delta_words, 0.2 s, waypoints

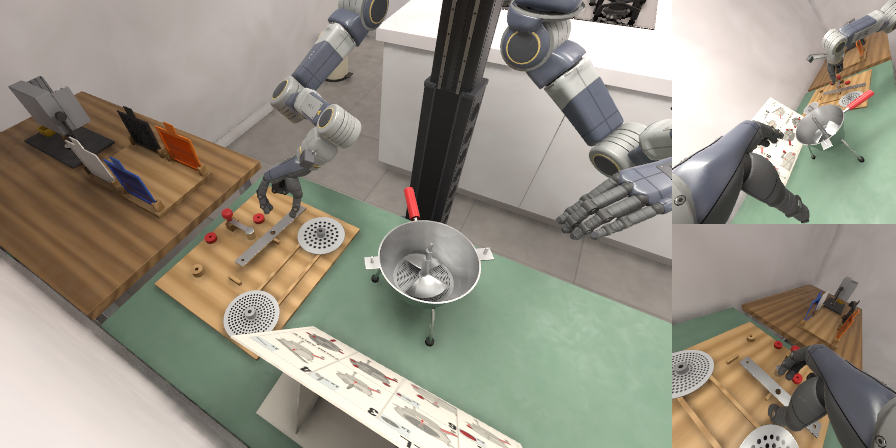R -159 581 547, -15 94 -31, -96 -6 28, 44, tips 15 17 124, 24 76 125, 6 76 125, -10 40 66, -22 39 60. L 378 433 354, -34 94 -6, 92 35 17, 96, tips 15 12 123, 21 -106 124, 4 -106 125, -13 -107 122, -28 -104 102. Base. Camera 710, -4 76 65, 100 5 0

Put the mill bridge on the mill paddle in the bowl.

R left 20 down 15 away 10 cw 9 tipright 2 close 1t500500500i500500499m500500500r500500500l500500500 L right 0 B500500500
